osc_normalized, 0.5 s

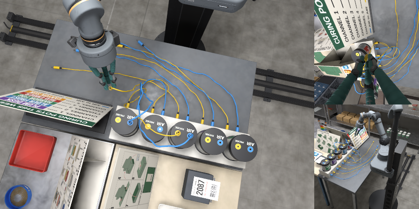R 575 -253 312, 33 11 -94, -82 -46 -34, 15. Base. Camera 769 -69 1058, -20 -1 -98, -19 98 3

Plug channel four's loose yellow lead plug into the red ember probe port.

[0.469, 0.172, -0.210, 0.184, -0.148, -0.110, 1.00, 0.000, 0.000, 0.000]
